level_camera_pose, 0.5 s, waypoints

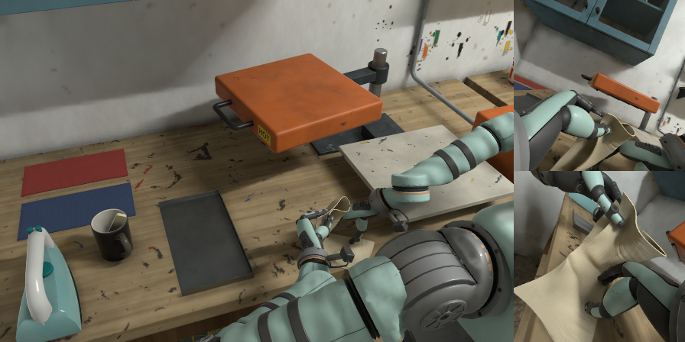R 198 816 795, -16 99 -6, -94 -13 31, 47, tips 13 22 104, 18 81 105, 3 81 105. L 143 711 758, 61 18 77, 72 30 -63, 0, tips 13 -32 105, 18 -44 106, 3 -44 106. Camera 832, -1 61 79, 100 1 0
R549704449484599494406487531047t500500500i500500500m500500500 L536678440561518577572530437000t500500500i500500500m500500500

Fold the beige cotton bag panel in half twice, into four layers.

R549704449484599494406487531048t500499500 L537679439557520580570539440000t501488496i499508497m500504498
